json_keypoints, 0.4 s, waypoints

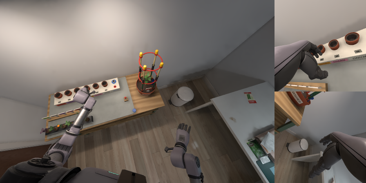R 281 -314 171, 24 -51 -83, 97 11 21, 96, tips 15 -12 123, 26 105 124, 5 106 125, -16 106 122, -40 102 103. L 406 497 161, 1 1 -100, -62 -79 -1, 58, tips 15 -10 124, 24 -83 125, 5 -84 126, -14 -84 122, -36 -83 109. Base. Camera 217 14 923, 38 9 -92, 23 -97 0
{"right": {"points": [251.9, -253.0, 270.1, 224.2, -320.2, 158.4, 336.8, -307.5, 183.0], "thumb": [15.0, -12.1, 123.1], "index": [25.9, 105.4, 124.4], "middle": [5.0, 106.3, 125.3], "ring": [-16.1, 106.2, 121.7], "little": [-39.7, 102.0, 103.2]}, "left": {"points": [404.8, 495.9, 281.3, 381.5, 466.5, 160.8, 429.8, 527.7, 161.8], "thumb": [15.0, -10.5, 124.2], "index": [23.8, -83.4, 125.5], "middle": [5.0, -83.5, 125.6], "ring": [-14.1, -83.9, 121.7], "little": [-35.7, -83.4, 109.4]}, "base": [0.0, 0.0, 0.000]}

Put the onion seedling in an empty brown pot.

{"right": {"points": [252.0, -252.8, 270.2, 224.4, -320.2, 158.6, 337.0, -307.4, 183.3]}, "left": {"points": [289.8, 536.1, 295.6, 281.3, 498.6, 175.5, 297.4, 574.7, 175.8], "thumb": [15.1, -10.2, 124.2], "index": [23.9, -83.0, 125.5], "middle": [5.0, -84.1, 125.1], "ring": [-14.4, -84.1, 121.7], "little": [-35.3, -83.5, 109.4]}, "base": [0.0, 0.2, 0.000]}
